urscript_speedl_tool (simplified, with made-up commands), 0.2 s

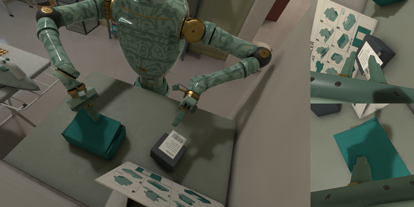R -216 613 386, 39 84 -37, -62 -5 -78, 0. L 128 615 373, -51 40 -77, 3 89 45, 30. Base. Camera 1532, 5 79 61, 100 -6 0

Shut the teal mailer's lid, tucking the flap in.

right: speedl(in_tool([-0.022, -0.004, 0.042, 0.00, 0.00, 0.00]), a=5)
right: rq_move(255)
left: speedl(in_tool([-0.149, 0.047, -0.122, 0.31, 0.22, 0.84]), a=5)
left: rq_move(186)
set_base([0.000, 0.000, 0.00])
